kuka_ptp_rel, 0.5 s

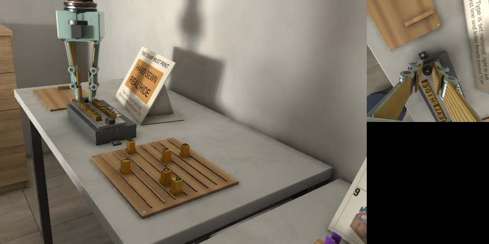R joints -32 51 88 0 40 -26, 772 457 69, 0 0 -100, 85 -53 0, 25. Torso joints 148. Camera 450 -512 369, 55 75 -36, 82 -57 6

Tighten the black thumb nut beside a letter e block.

PTP_REL {A1 0.21, A2 0.14, A3 -0.34, A4 0.46, A5 0.39, A6 7.04}
GRIP(0.2)
